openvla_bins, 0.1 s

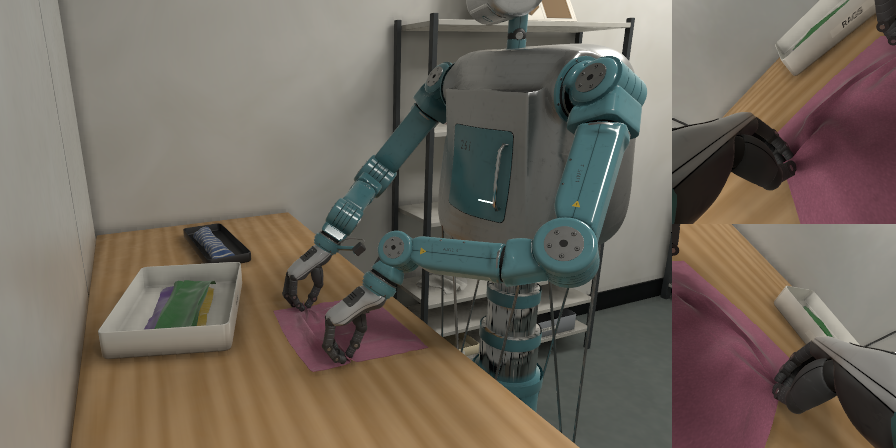R -70 187 1195, 2 96 29, -93 12 -34, 0, tips 16 43 120, 20 58 123, 4 58 123. L 20 247 988, 2 96 28, 93 -12 34, 1, tips 16 -41 121, 20 -55 123, 4 -59 123. Base. Camera 532, -2 -96 -29

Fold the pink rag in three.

128 128 128 128 128 128 0 128 129 128 128 127 127 127 127 128 128 128 128 128 128 128 0 128 124 126 128 130 127 128 130 128 128 128 128
